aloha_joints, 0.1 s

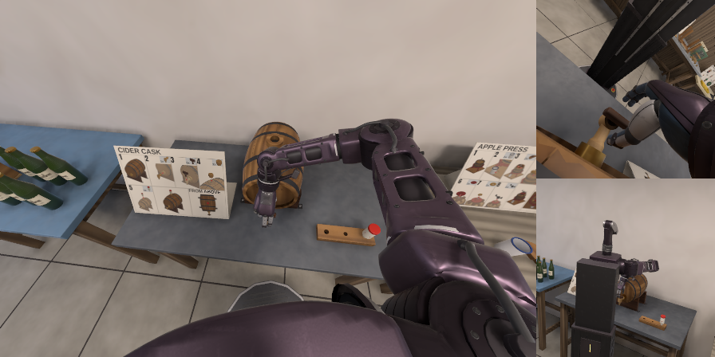R joints 82 28 -112 96 -69 67 74, 380 -54 176, 14 1 -99, -95 28 -13, 62, tips 13 2 104, 20 76 105, 5 76 105, -8 34 56, -18 33 50. Torso joints 782. Base. Camera 124 -13 733, 58 -9 -81, -15 -99 0
[1.428, 0.493, -1.961, 1.682, -1.201, 1.165, 1.294, 0.76, 0.013, 0.002, 0.104, 0.020, 0.076, 0.105, 0.005, 0.076, 0.105, -0.008, 0.034, 0.056, -0.018, 0.033, 0.050, 0.782, 0.000, 0.000, 0.000]

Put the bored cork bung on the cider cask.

[1.487, 0.539, -1.941, 1.765, -1.174, 1.185, 1.354, 0.76, 0.013, 0.002, 0.104, 0.020, 0.076, 0.105, 0.005, 0.076, 0.105, -0.009, 0.034, 0.055, -0.017, 0.033, 0.050, 0.782, 0.000, 0.000, 0.000]
